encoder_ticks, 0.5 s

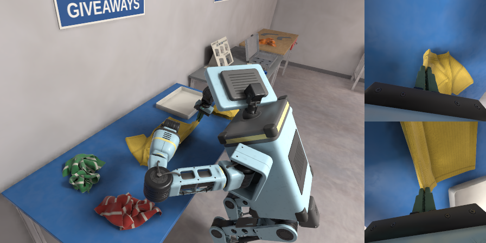R joints 133 53 -93 124 84 -86 -19, 480 -217 880, 24 0 -97, 97 0 24, 3. L joints 127 52 -86 124 83 -91 -19, 479 218 880, 23 1 -97, 97 1 23, 3. Torso joints 304. Base. Camera 0 958 1694, 38 -74 -56, -86 -50 8
3560,2647,994,3458,3007,1066,1837,3,3494,2643,1074,3454,2994,1014,1836,3,304,0,0,2048

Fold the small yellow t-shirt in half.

3506,2670,974,3524,3027,1065,1879,0,3447,2667,1043,3522,3023,1022,1882,0,306,0,0,2048
